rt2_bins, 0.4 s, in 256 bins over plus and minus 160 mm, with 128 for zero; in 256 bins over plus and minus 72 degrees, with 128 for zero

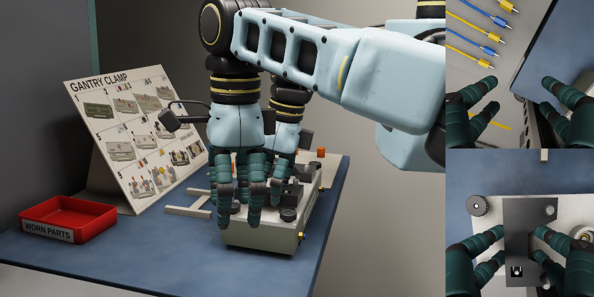R 311 91 86, 17 -3 -98, -13 -99 1, 31, tips 19 -23 130, 19 24 131, -19 25 131, -19 -23 130. L 328 318 148, 0 0 -100, 34 -94 0, 52, tips 18 34 131, 19 -34 131, -19 -34 131, -19 34 131. Base. Camera 225 847 370, 21 -94 -26, -98 -22 0

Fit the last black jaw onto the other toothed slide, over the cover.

0 128 128 121 128 128 128 219 128 128 128 128 128 128 128 128 128 128 128 128 128 128 128 128 128 128 136 128 128 128 128 128 128 128 128 128 128 128 128 128 128 128
